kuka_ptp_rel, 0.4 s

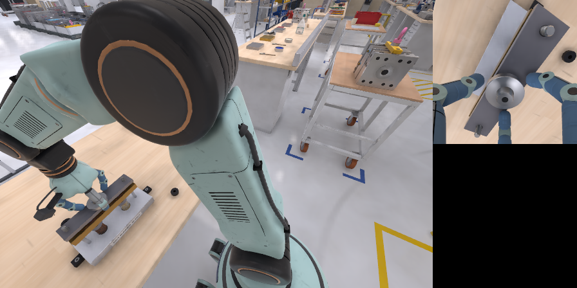R joints -9 6 104 -2 59 16, 418 65 1016, 1 0 -100, 99 -12 1, 63, tips 0 -39 146, 34 20 146, -35 20 146. Torso joints 216. Base. Head -66 45. Camera 8 135 1467, 29 -65 -70, -92 -40 0

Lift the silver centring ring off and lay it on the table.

PTP_REL {A1 0.00, A2 -0.06, A3 -0.07, A4 0.00, A5 0.12, A6 0.00}
GRIP(23.0)
SET_thumb({thumb_x 0.0, thumb_y 9.6, thumb_z -4.8})
SET_index({index_x -14.3, index_y -8.7, index_z -7.0})
SET_middle({middle_x 13.1, middle_y -8.7, middle_z -7.0})
